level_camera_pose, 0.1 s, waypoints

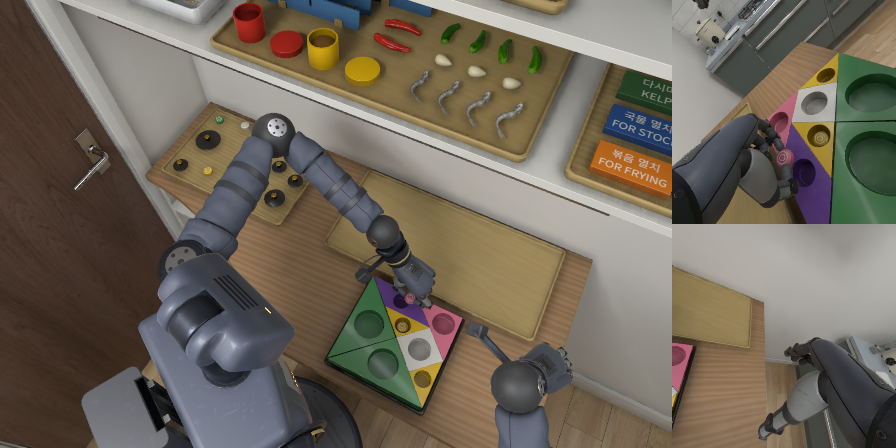R 317 966 249, 0 100 0, 84 0 55, 96, tips 15 -12 123, 21 106 124, 4 106 125, -13 107 122, -28 104 102. L 141 1159 478, -1 100 0, -80 -1 60, 12, tips 18 -28 107, 18 -65 108, 6 -45 63, -10 -43 56, -22 -42 51. Base. Camera 2043, -3 86 51, 100 3 0
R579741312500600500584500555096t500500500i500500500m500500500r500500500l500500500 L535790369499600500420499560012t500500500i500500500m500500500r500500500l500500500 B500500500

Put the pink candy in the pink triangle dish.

L551792359500600500420500560000t500496497i501506497r500501500
